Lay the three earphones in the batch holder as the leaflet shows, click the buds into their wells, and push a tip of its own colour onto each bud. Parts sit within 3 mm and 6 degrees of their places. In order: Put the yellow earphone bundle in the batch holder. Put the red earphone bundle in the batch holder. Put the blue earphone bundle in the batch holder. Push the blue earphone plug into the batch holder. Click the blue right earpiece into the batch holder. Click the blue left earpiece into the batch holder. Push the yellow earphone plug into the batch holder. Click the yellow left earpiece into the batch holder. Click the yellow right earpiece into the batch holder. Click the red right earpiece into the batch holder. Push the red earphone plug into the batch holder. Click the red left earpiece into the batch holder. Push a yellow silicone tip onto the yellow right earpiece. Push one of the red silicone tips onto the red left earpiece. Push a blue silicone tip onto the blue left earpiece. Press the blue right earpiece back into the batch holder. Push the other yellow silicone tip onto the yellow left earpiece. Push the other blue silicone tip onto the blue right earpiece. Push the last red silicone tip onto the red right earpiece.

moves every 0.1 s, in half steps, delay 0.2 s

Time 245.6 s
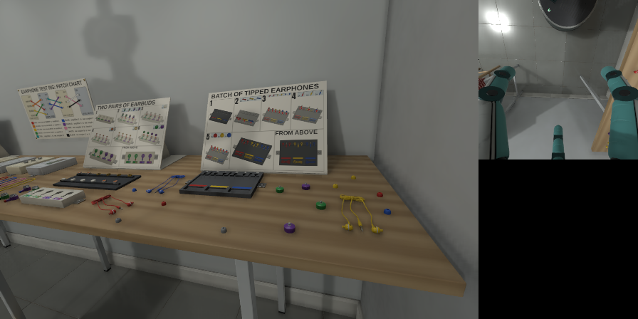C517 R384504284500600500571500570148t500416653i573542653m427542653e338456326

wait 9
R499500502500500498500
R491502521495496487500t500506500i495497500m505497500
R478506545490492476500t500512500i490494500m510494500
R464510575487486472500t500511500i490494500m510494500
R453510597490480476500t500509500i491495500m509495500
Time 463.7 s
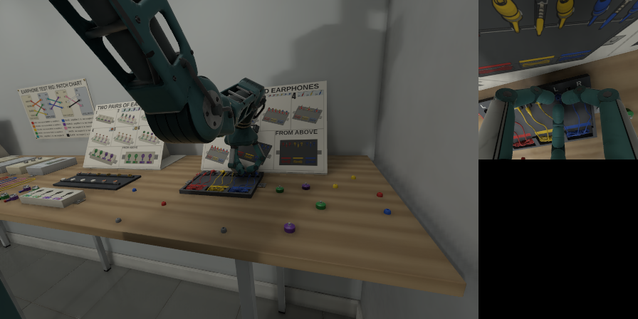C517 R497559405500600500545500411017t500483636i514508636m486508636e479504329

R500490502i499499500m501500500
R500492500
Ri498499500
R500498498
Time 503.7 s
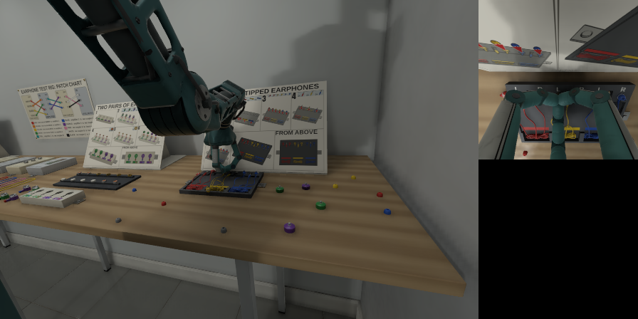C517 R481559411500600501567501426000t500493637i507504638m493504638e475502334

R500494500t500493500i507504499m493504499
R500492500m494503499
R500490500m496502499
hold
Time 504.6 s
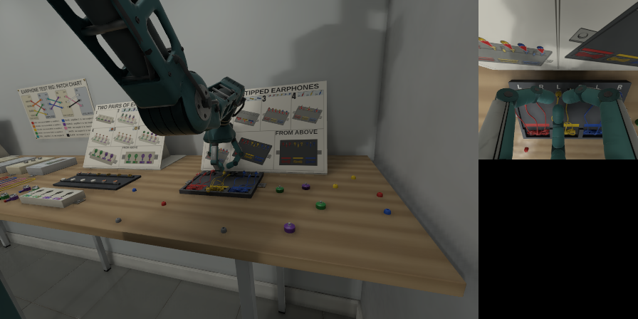C517 R481557411500600501567501426015t500485637i514508637m486508637e475502334

R494480470523426484500
R493490471525418477500
R492494475526418473500
R492494477526422466500
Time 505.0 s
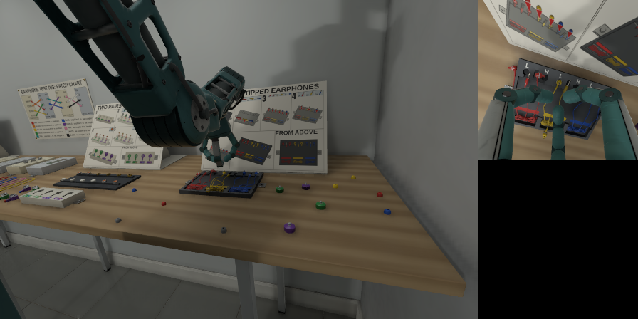C517 R480550407505599515590502457019t500483637i515509637m484509637e474506328

R495494479527424462500
R495494479526426458500
R495494479525426454500
R495494479522428451500
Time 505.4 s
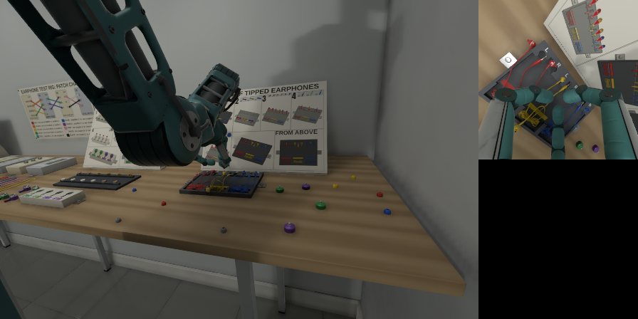C517 R479548402512591539598482511019t500483637i515509637m484509637e471510320

R495494481518428450500
R495496481515430447500
R495498481510430444500
R495502479504430443500
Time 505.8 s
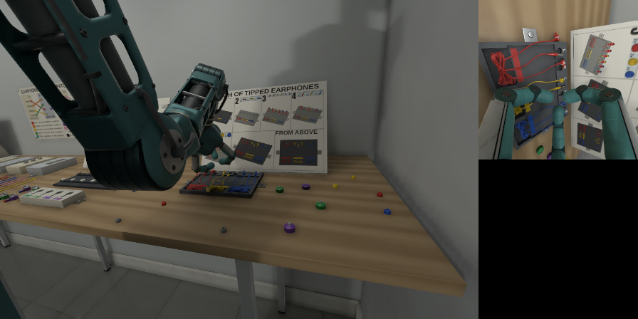C517 R478547398514578561568448551019t500483637i515509637m484509637e467514312

R495504479496430445500
R495506481490432447500
R496506483484432446500
R494508483479430450500
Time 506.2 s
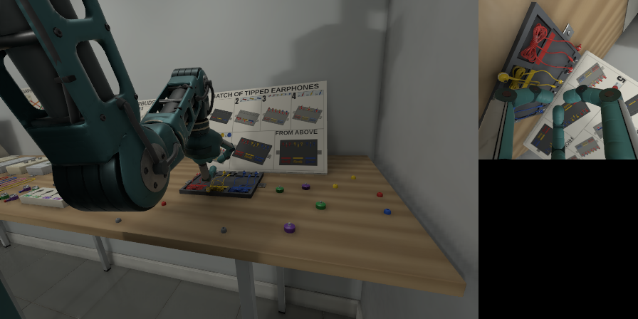C517 R477547394510570570511429570019t500483637i515509637m484509637e464517305

R494508483471430452500
R496508485466432457500
R496508485461432462500
R494508485455432468500
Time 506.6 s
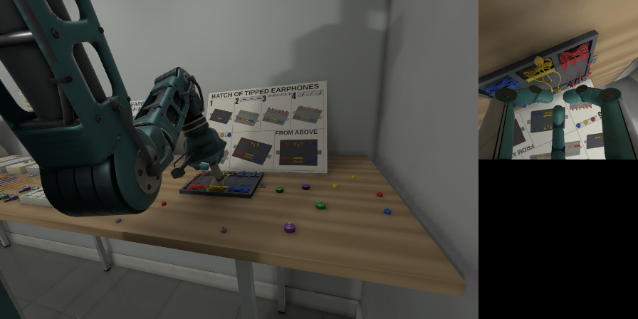C517 R476548390503578562451447569019t500483637i515509637m484509637e462517305

R494508485449434472500
R494508485449436478500
R494510485450442484500
R495508489456454491500
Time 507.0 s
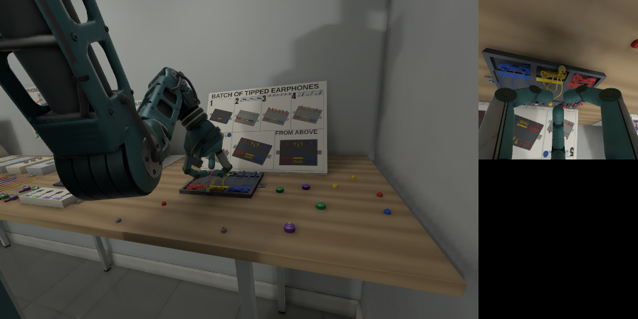C517 R475550386499594535413482546019t500483637i515509637m484509637e460515312

R496506491464468495500
R499502494479484497500
hold
hold
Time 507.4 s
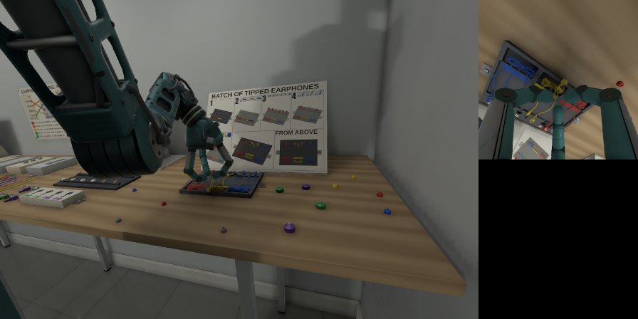C517 R474553383500600501401500515019t500483637i515509637m484509637e459511321

hold
hold
hold
R496518485500480500500
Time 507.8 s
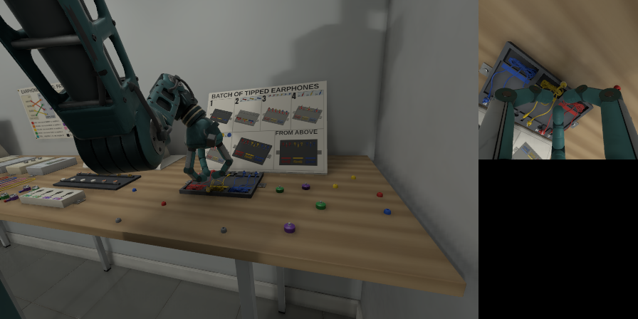C517 R474552382500600500401500514019t500483637i515509637m484509637e459511321

R493534473500464500500
R494540475500472500500
R498532490
R500520498
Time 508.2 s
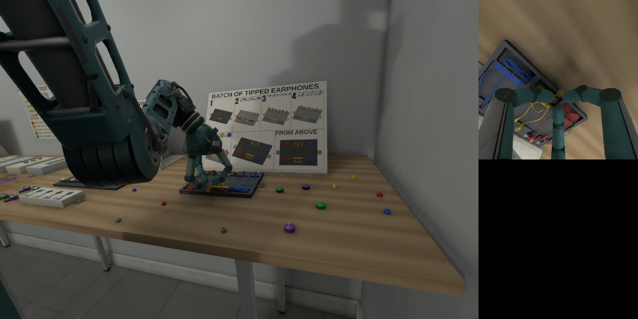C517 R473558379500600500400500498019t500483637i515509637m484509637e459514314

hold
hold
hold
R500500500
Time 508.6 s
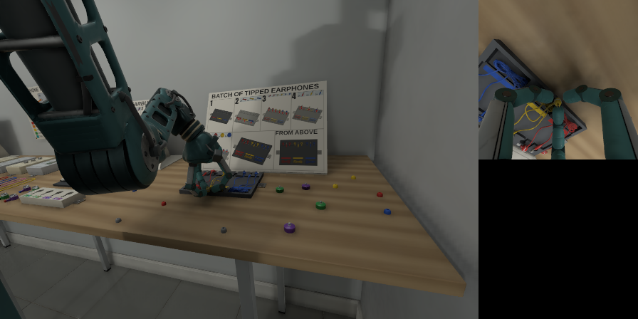C517 R472561378500600500400500497019t500483637i515509637m484509637e459514313

hold
Rt500504499i497498499m503498499
Rt500506499i495497499m505497499
hold
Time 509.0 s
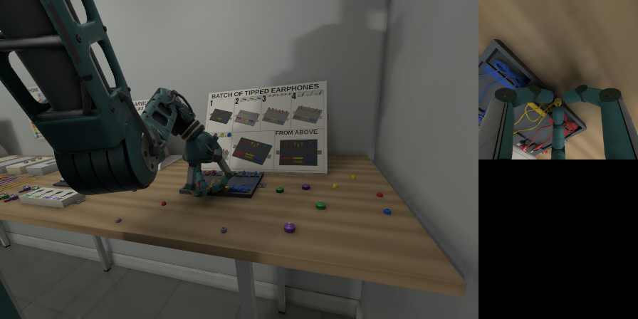C517 R472561378500600500400500497019t500483637i515509637m484509637e459514313

Rt500504500i496498500m504498500
Rt500499500i499500500m501500500
Rt500501499i498499498m503499498
Rt500502497i496498496m504498496
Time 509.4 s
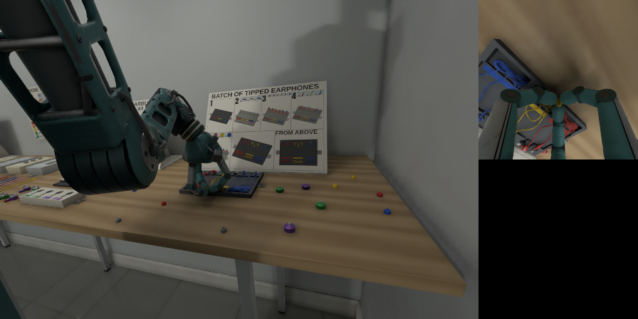C517 R472561378500600500400500497009t500488637i511506637m488507637e459514313

Rt500503498m504498497
Ri496498498
hold
hold
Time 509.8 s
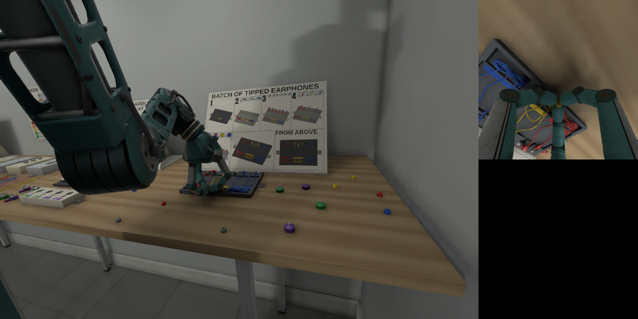C517 R472561379500600500400500497008t500488635i511506635m489506636e459514313

R500494500508500500500
R500490500515500500500
R500488500517502502500
R500488502517504502500
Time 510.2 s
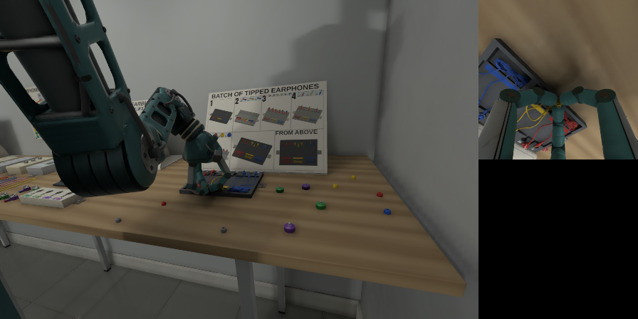C517 R472560379500600504400500497008t500488635i510506636m489506636e459514312

R501488504519510503500
R500488506522516505500
R499488511527530510500
R500488515530544513500
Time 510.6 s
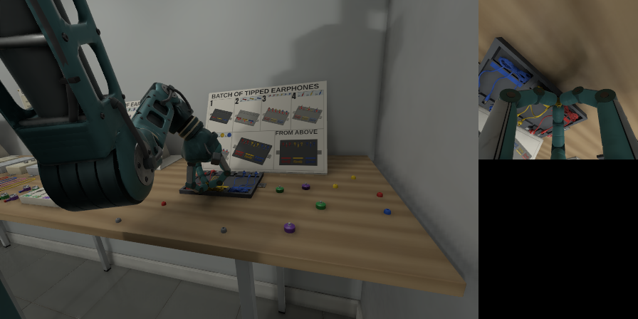C517 R472557380499599517400498502008t500488635i510506636m489506636e459516307

R501488520532556519500
R500488523531560523500
R500490523528562528500
R500490525524560529500
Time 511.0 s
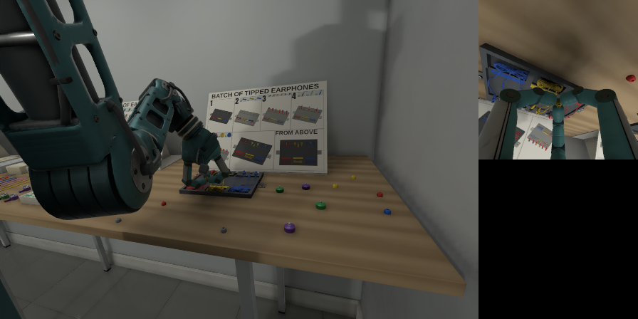C517 R472555384498592539407484533008t500488635i510506636m489506636e460517304

R502492524523560531500
R503492526521560534500
R505496526520560536500
R506498525518558537500
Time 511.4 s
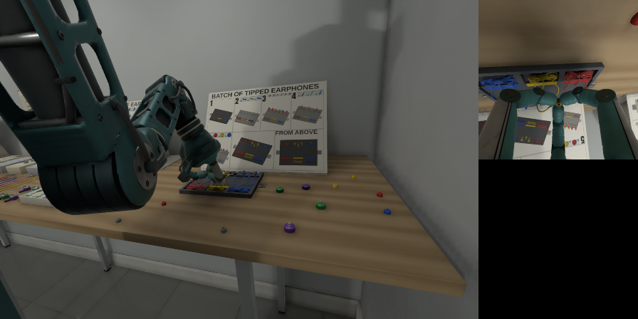C517 R472553389500583555435458564008t500488635i510506636m489506636e460517305

R508500525514558538500
R510498524512558538500
R510498524508558537500
R510500524504556538500
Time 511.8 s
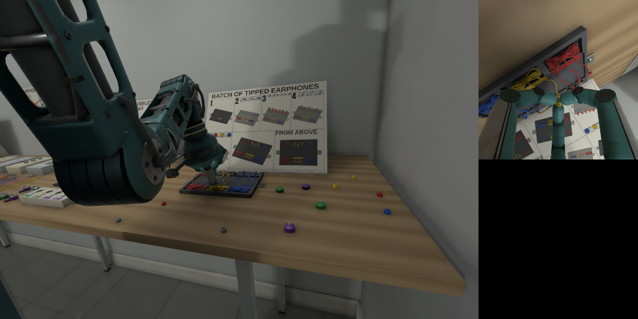C517 R474552395505577564480438576008t500488635i510506636m489506636e462516308

R511500526499556537500
R514502523495556538500
R516504523491556537500
R520506520489556536500
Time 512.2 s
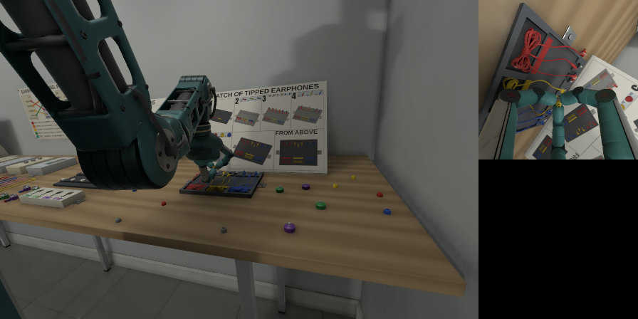C517 R477552401511578561534439572008t500488635i510506636m489506636e466513315

R519506518488556534500
R521508517488554532500
R523508517483554531500
R524510514479554530500
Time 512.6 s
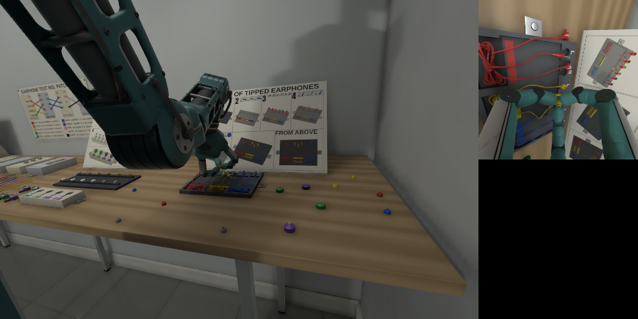C517 R481554404513586549573458554008t500488635i510506636m489506636e470510323

R522510513476550527500
R521510511475544523500
R521508511474538519500
R521508509473534517500
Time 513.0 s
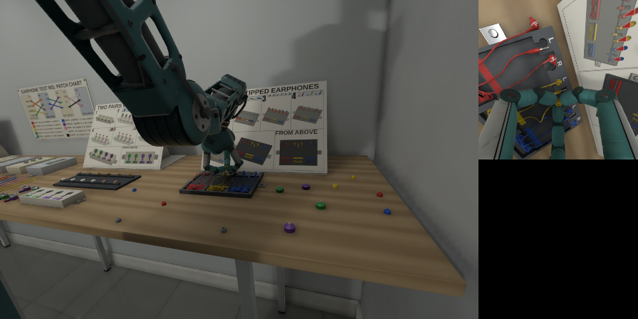C517 R485556406510594532593479531008t500488635i510506636m489506636e475505329

R518508508475530515500
R518508506478524512500
R514508505482516509500
R507508502485510506500
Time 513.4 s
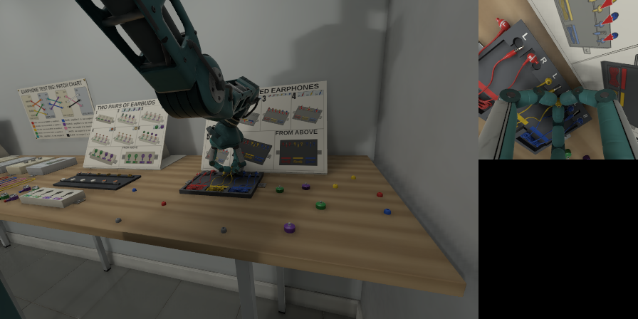C517 R489558408504599512599495510008t500488635i510506636m489506636e480496339

R502506501490506502500
R502506500494502501500
R502508500496500501500
R502506500496500501500
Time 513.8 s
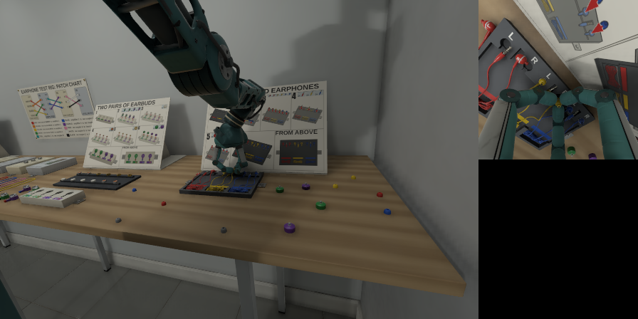C517 R490560408501600502600499503008t500488635i510506636m489506636e484488346

R500504500
hold
hold
hold
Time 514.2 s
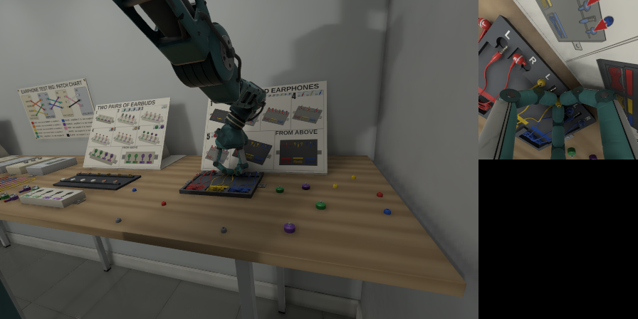C517 R490561408500600500600500503008t500488635i510506636m489506636e485484349

Rt500501500i498498499m502498499
Rt500500501i499500500m501500500
Rt500499500i501500500m499500500
Rt500498499i502501499m498501499
Rt500497499i502501499m498501499
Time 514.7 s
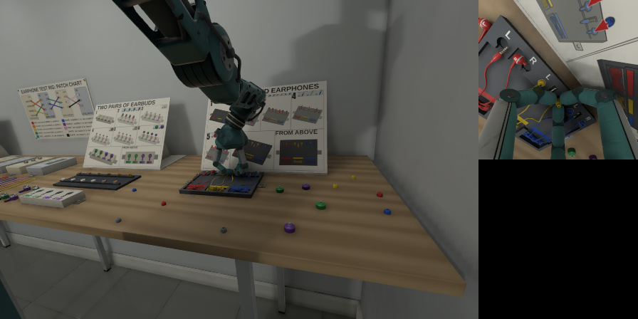C517 R490561408500600500600500503009t500488636i511506636m488507636e485484349

hold
Ri501501500
Rt500499501i501501501m500500501
Rm500500501
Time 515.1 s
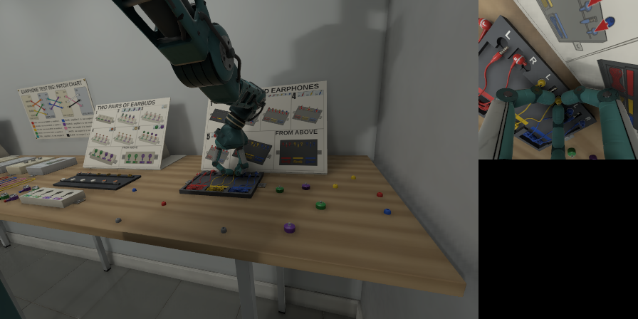C517 R490561408500600500600500503014t500485635i513507636m487508635e485484349

hold
hold
hold
Rt500499500
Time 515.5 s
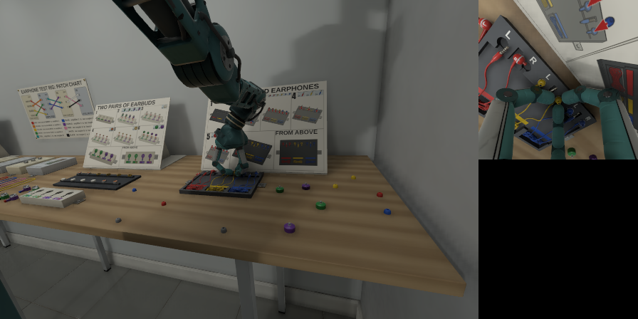C517 R490561408500600500600500503015t500484636i513508636m486508636e485484349

hold
R500494500t500499501
R500486500
R500486500
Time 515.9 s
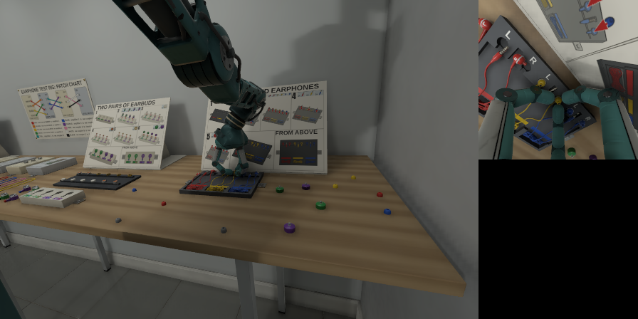C517 R490561408500600500600500503015t500484636i514508636m486508636e485484349

R500492500
Rm499500500
hold
hold
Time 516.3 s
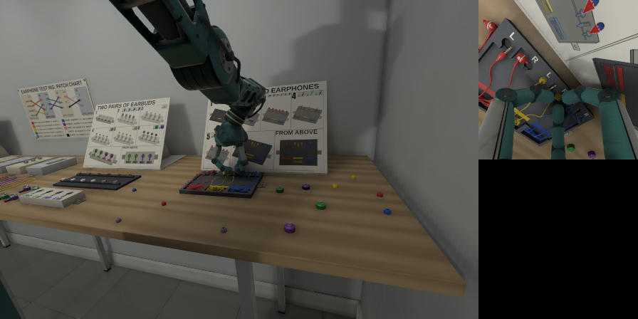C517 R490559408500600500600500503016t500483637i514508636m486508636e485485348

R500486500500520500500
R500472498500542500500
R498474492500564502500t500500499
R498484490500576502500
R498494490500578500500
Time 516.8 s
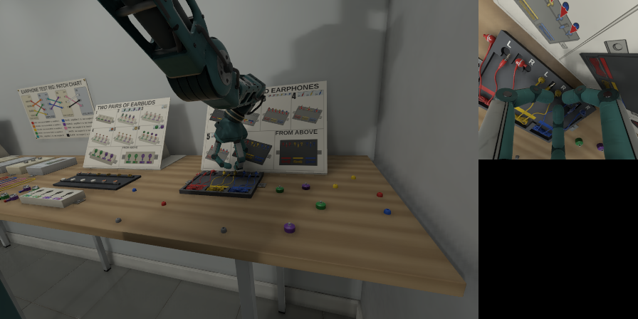C517 R490554408500600500597500477016t500483637i514508636m486508636e483493342

R498498490500572500500
R496498491500558500500
R496498493500542500500
R499498496500524500500
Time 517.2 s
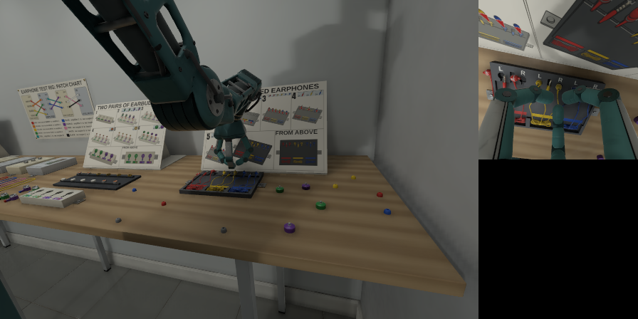C517 R490554406500600500577500436016t500483636i514508636m486508636e480501334

R500500498
hold
hold
hold
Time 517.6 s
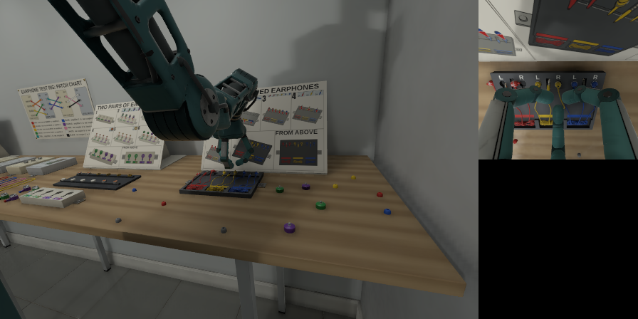C517 R489553405500600500566500425016t500483636i514508636m486508636e478504330

R502516510t500505500i496498500m504498500
R506528517
R506522515i496498500m504498500
Rt500504500i496497500m504497500
Rt500504500i496498500m504497500
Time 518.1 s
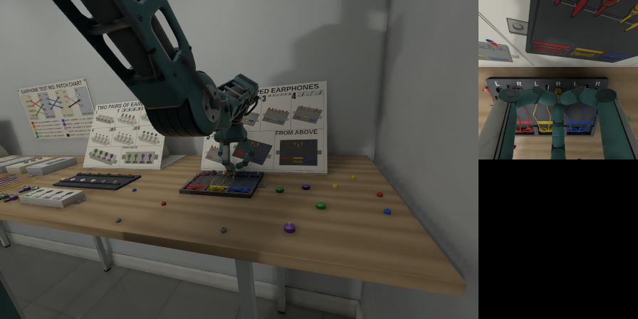C517 R490557407500600500567500425009t500488636i511506636m489507636e479502332

Rt500504500i496497500m504497500
Rt500504500i496498500m505497500
Rt500501500i499499499m501499499
Rt500503499i496498497m504498497
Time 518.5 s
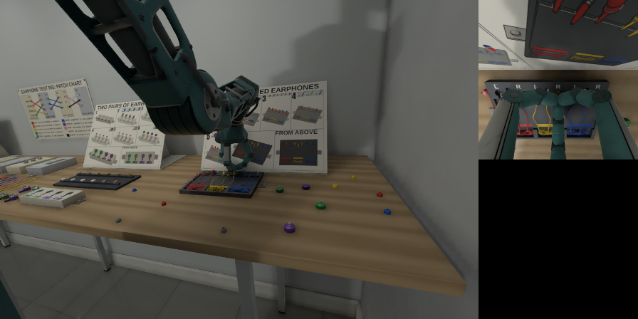C517 R490557408500600500566500425000t500491637i507504637m492504637e479502333

R500502500t500503498i495497496m505497496
R500510500m505497497
R500516500
R500512500
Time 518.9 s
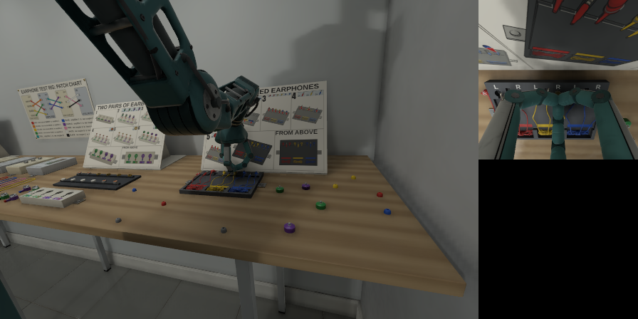C517 R490557408500600500566500425000t500492637i507504638m493504638e479502333

R500506500t500506495i490494492m510494492
Rt500511491i484491486m515491486
Rt500515488i480488481m519489481
hold
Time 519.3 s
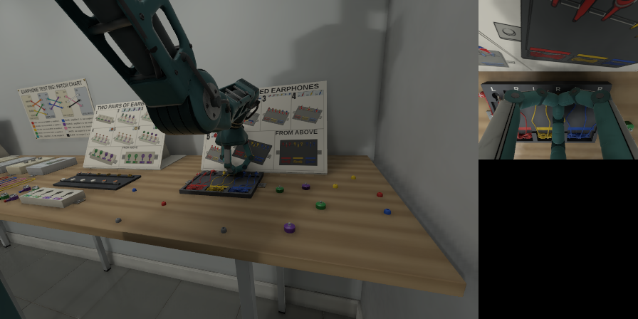C517 R490559408500600500567500425000t500493636i507504637m494504637e479502333

hold
R500510500
R500516500
R500520500
R500522500
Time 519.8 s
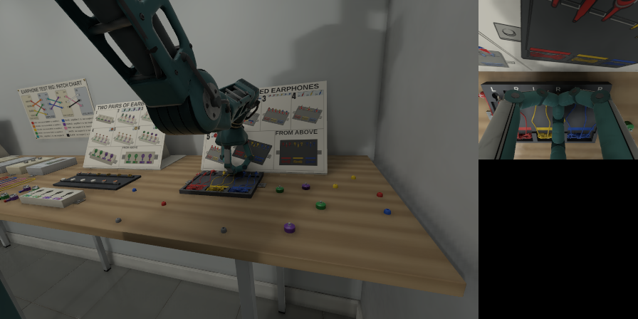C517 R490559408500600501567501425000t500493636i507504637m494504637e479502333

hold
hold
R500514500
R500508500
R500500500
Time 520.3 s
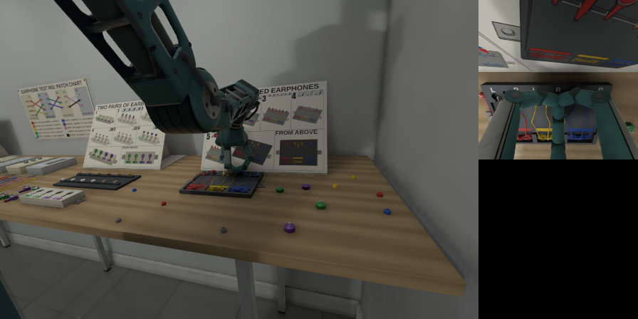C517 R490559408500600501567501425000t500493636i507504637m494504637e479502333

R500494500
R500494500
Rt500511491i484491485m516491485
Rt500512490i483490484m516491484
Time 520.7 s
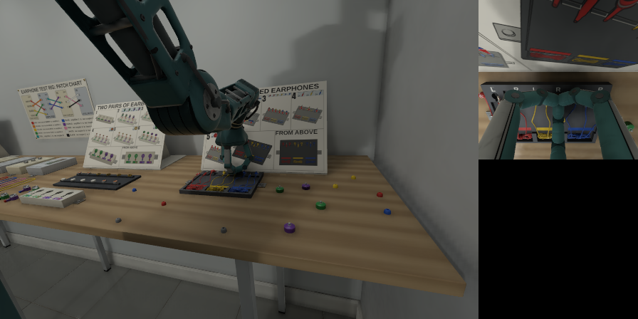C517 R490559408500600500567500425000t500493636i507504637m494504637e479502333

Rt500513489i482489482m518490482
Rt500514488i480488480m519489480
hold
Rt500511491i484491486m515491486
R500496500t500504497i494497496m506497496
